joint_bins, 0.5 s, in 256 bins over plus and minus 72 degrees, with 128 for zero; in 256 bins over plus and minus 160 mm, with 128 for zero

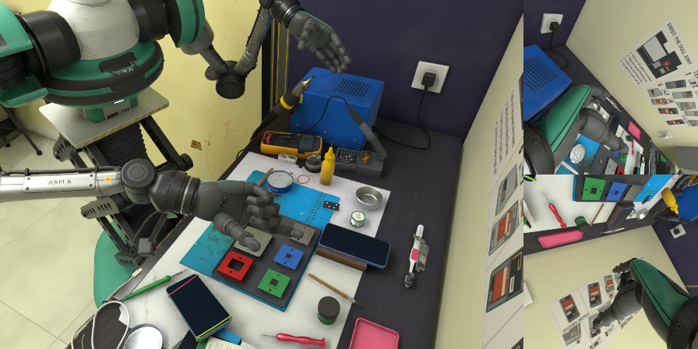R joints 86 52 -88 104 16 -21 -52, 673 -103 241, 99 3 10, 2 85 -53, 72, tips 15 -12 123, 16 106 124, 6 44 74, -10 40 66, -21 39 60. L joints 11 27 36 143 51 -87 98, 458 314 330, 67 -70 -25, -60 -71 36, 96, tips 15 12 123, 21 -106 124, 4 -106 125, -13 -107 122, -28 -104 102. Torso joints 215. Camera 881 -373 660, -50 56 -66, 75 67 0

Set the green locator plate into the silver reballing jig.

118 117 145 110 186 99 103 190 128 128 128 128 128 128 128 128 128 128 128 128 128 128 128 128 128 128 128 128 128 128 255 128 128 128 128 128 128 128 128 128 128 128 128 128 128 128 128
